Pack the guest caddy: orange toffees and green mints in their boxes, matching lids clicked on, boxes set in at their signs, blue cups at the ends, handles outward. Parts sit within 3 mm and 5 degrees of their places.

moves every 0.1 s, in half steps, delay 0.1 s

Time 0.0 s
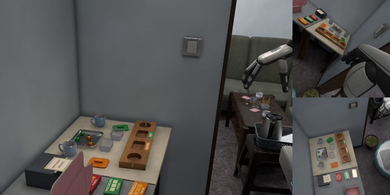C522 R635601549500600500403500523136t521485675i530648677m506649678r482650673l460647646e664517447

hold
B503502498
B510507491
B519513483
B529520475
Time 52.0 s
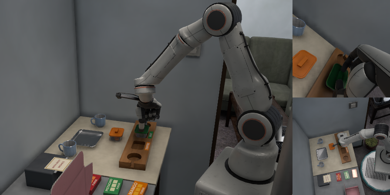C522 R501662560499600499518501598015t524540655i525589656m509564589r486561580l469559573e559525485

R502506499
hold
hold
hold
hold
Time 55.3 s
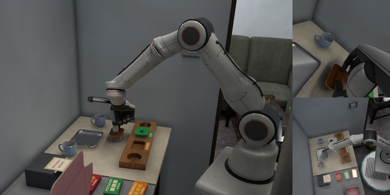C522 R471667562500600500514500599017t524539655i524593657m509562605r486557593l470556584e540538489

Ri500495500
Rt500497499i500498499m500500499
Rt500500498i501495497m500500496r500500496l500500497
Rt500503497i501493496m500499495l501500496
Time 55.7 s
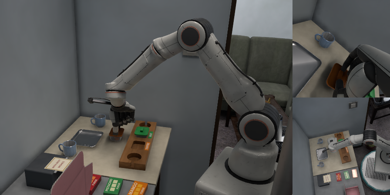C522 R471667562500600500514500599016t524540654i525591656m509562604r486557593l470556584e540538489

Rm500500495r500500496l501501496
Rt501508498i501492498m500500495r500500496l501501496
Rm500500496r500500496
Ri501493498m500500496r500501496l500501497
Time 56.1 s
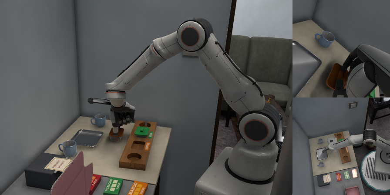C522 R471667562500600500514500599014t524540654i525589656m509562597r486557587l470557578e540538489

R502488499m500500496r499501496l500501497
R502470499t501507498m500500496r499501496l500501497
R508448493m500500496r499501496l500501497
R517434482500502500500
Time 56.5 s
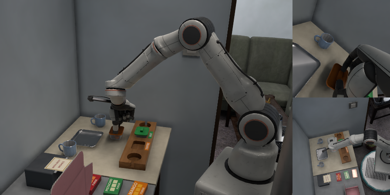C522 R471661561500600500514500599014t524540654i525589656m509562592r486558582l469558574e543535487

R530440468t501508498i501492498m500501497r500502498l500501498
R546464453500502500500
R560486441
R569494431499504498500i501493497m500501499r500502499
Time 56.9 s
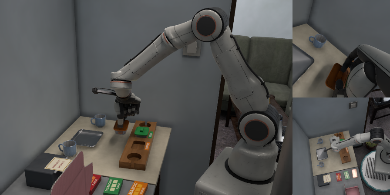C522 R480653551499600501515499599015t524540655i525588657m509563589r486560580l469559573e553526480

R573498425
R571502426
R558508442497502499500
R541516462
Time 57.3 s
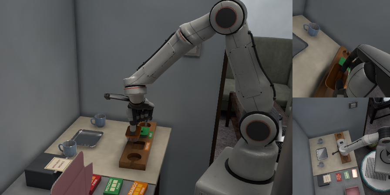C522 R495654536499600501517499598015t524540655i525588657m509564589r486561580l469559572e563520472

R522516480
R508508493
hold
hold
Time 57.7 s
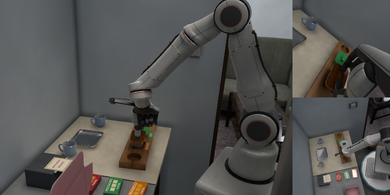C522 R497656534500600500518500598015t524540655i525588657m509564589r486561580l469559572e563520472

hold
R503508503486498502500
R506518504476496503500
R505524507481496506500
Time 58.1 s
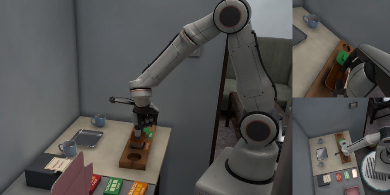C522 R497658534499600491516509598015t524540655i525588657m509564588r486561580l469559572e564520474

R503526503
R503522501
R502516499
R504508498500500500500
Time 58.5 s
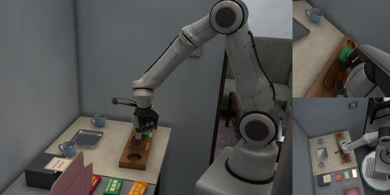C522 R497663534498599487515513598015t524540655i525588657m509564588r486561580l469559572e561521476

hold
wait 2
R502498499t501504499i501496499
R502496499t499500500i500499500
R500496500t500499500i500501500
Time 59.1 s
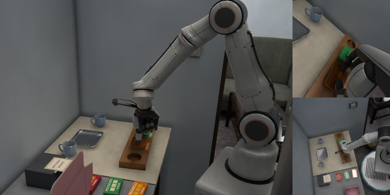C522 R497663534498599487515513598015t524540655i525589657m509564588r486561580l469559572e562521476

Rt500498500i500502500
Rt500498500i500503500
Rt500496500i499506500m500499503r500499502l500499502
Rt500495499i499508499m500499508r500500505
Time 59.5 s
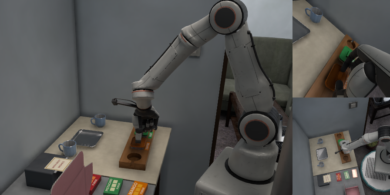C522 R497663534498599487515513598021t524536655i524594657m509563590r486560581l469559573e562521476

Rt500498499i499506499m500499508r500499506l501497507
Rm500500509r500495506l501499504
Rm499500508r500496506l502497505
R500486500m499499507r500499506l501498504
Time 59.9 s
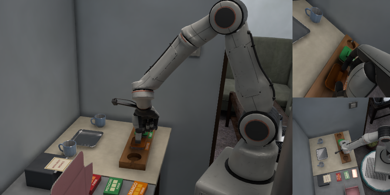C522 R497663534498599487515513598024t524535654i524598656m509563601r486556588l469556579e562521476

R497468499m500499504r500501505l501498504
R485458495r500500503
R468460489m500500501r500500502l500501502
R448472483
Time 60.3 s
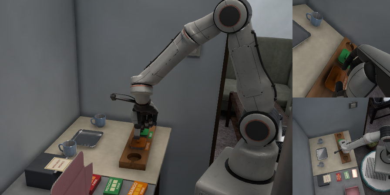C522 R493655533497599487515513598024t524535654i524598656m509562605r486557593l470554583e564520474

R437490478
R443504482l500500501
R460514486
R480514493
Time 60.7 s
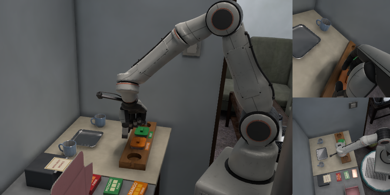C522 R481656529498599487515513598024t524535654i524598656m509562605r486557594l469555584e556523474

hold
hold
hold
hold
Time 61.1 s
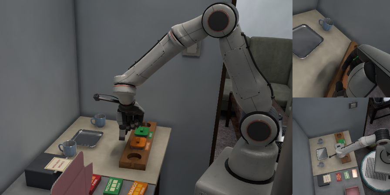C522 R481656529498599487515513598024t524535654i524598656m509562605r486557594l469555585e556524474

Ri500500501
Rt500497506i500506509m500500508
Rt500482518i501523519m499504531
Rt501463521i504539519m498535560
Rt501459513i508535510m500571561
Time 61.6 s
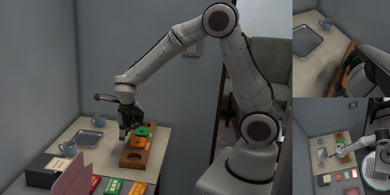C522 R481656529498599487515513598045t524523668i524616673m508562628r486557594l469555585e556524474

Rt498469503i508523501m502580536
Rt497485499i506510499m502545509
Ri503505499m501521499
Rm500507499
